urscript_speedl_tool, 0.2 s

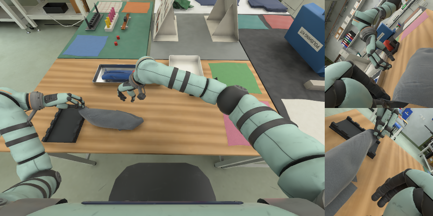R -156 454 316, -7 100 -7, -97 -5 24, 25, tips 12 20 104, 18 58 106, 3 58 105. L -339 432 266, 39 90 18, -82 43 -38, 0, tips 9 -33 105, 16 -41 105, 4 -42 106. Base. Head 0 52. Camera 1348, 0 86 51, 100 0 0

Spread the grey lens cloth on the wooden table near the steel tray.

speedl(in_tool([0.050, 0.103, 0.054, 0.12, 0.06, -0.15]), a=5) # right
rq_move(175) # right
set_thumb([0.000, 0.000, 0.000]) # right
set_index([0.000, 0.000, 0.000]) # right
set_middle([0.000, 0.000, 0.000]) # right
speedl(in_tool([0.000, 0.000, 0.000, 0.00, 0.00, 0.00]), a=5) # left
rq_move(255) # left
set_thumb([0.000, 0.000, 0.000]) # left
set_index([0.000, 0.000, 0.000]) # left
set_middle([0.000, 0.000, 0.000]) # left
set_base([0.000, 0.000, 0.00])
set_head([0.00, 0.00])
